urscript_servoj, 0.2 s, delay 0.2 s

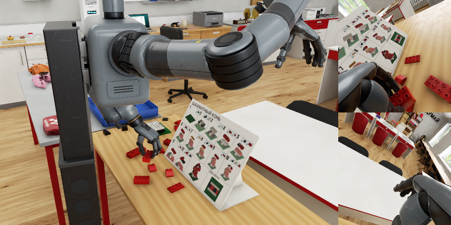R joints 61 85 -33 105 -100 80 -144, 553 -243 533, 1 0 -100, 100 0 1, 96, tips 17 -13 122, 29 106 123, 6 107 125, -18 107 121. L joints -34 55 -62 128 -42 -38 57, 170 94 84, -1 0 -100, -84 55 1, 25, tips 17 -24 124, 25 -66 125, 6 -65 124, -13 -42 57. Torso joints 769. Base. Camera -75 -977 760, 27 87 -40, 96 -30 0
servoj([1.0586, 1.4854, -0.5843, 1.8375, -1.7442, 1.4022, -2.5211]) # right
rq_move(0) # right
set_thumb([0.017, -0.013, 0.122]) # right
set_index([0.029, 0.106, 0.123]) # right
set_middle([0.006, 0.107, 0.125]) # right
set_ring([-0.018, 0.107, 0.121]) # right
servoj([-0.5944, 0.9634, -1.0809, 2.2308, -0.7308, -0.6615, 0.9939]) # left
rq_move(188) # left
set_thumb([0.017, -0.024, 0.124]) # left
set_index([0.025, -0.066, 0.125]) # left
set_middle([0.006, -0.065, 0.124]) # left
set_ring([-0.013, -0.042, 0.057]) # left
set_torso([0.769])
set_base([0.000, 0.000, 0.0000])

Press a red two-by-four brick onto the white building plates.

servoj([1.0606, 1.4832, -0.5854, 1.8360, -1.7459, 1.4038, -2.5212]) # right
servoj([-0.7831, 1.0683, -0.7321, 2.2255, -0.7275, -0.5872, 1.3202]) # left
rq_move(226) # left
set_thumb([0.021, -0.056, 0.112]) # left
set_index([0.024, -0.049, 0.120]) # left
set_middle([0.006, -0.050, 0.118]) # left
set_ring([-0.013, -0.041, 0.058]) # left
set_base([0.000, 0.000, -0.0004])
